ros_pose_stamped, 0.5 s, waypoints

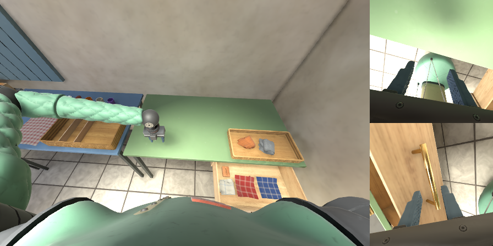R 93 -472 729, 71 -4 -71, -71 4 -71, 34. L 511 170 1002, 0 0 -100, -1 -100 0, 58. Base. Head 0 52. Camera 129 2 1667, 61 0 -79, 0 -100 0
right_pose: {position: {x: 0.0932, y: -0.4715, z: 0.7287}, orientation: {x: -0.635, y: 0.670, z: -0.279, w: 0.263}}
right_gripper: {position: 0.0342}
left_pose: {position: {x: 0.5107, y: 0.1697, z: 1.0019}, orientation: {x: 1.000, y: -0.003, z: 0.001, w: 0.000}}
left_gripper: {position: 0.0581}
base: {forward: 0.0000, left: 0.0000, turn_left: 0.000}
head: {pan: 0.001, tilt: 0.908}

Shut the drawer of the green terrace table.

right_pose: {position: {x: 0.1278, y: -0.4805, z: 0.6937}, orientation: {x: -0.635, y: 0.670, z: -0.279, w: 0.263}}
left_pose: {position: {x: 0.5107, y: 0.1698, z: 1.0019}, orientation: {x: 1.000, y: -0.003, z: 0.001, w: 0.001}}
base: {forward: 0.0000, left: -0.0001, turn_left: 0.000}
head: {pan: 0.003, tilt: 0.908}
